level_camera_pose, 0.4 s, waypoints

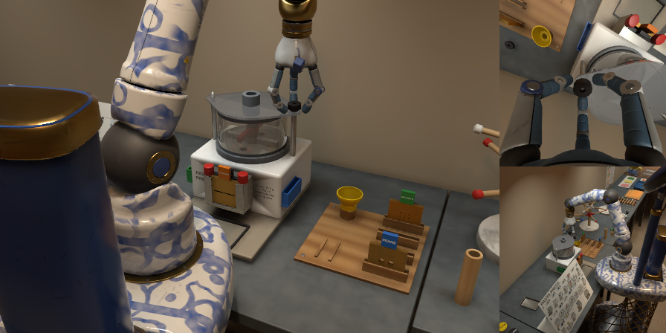R 90 395 991, 0 100 0, -85 0 52, 36, tips 0 -26 146, 23 12 146, -23 13 146. Base. Camera 654, -1 48 88, 100 2 0
R523599498500600500415500552036t500500500i500500500m500500500 B500500500

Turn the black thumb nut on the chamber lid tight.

R522599498500600500400500493025t500507500i495498500m505497500
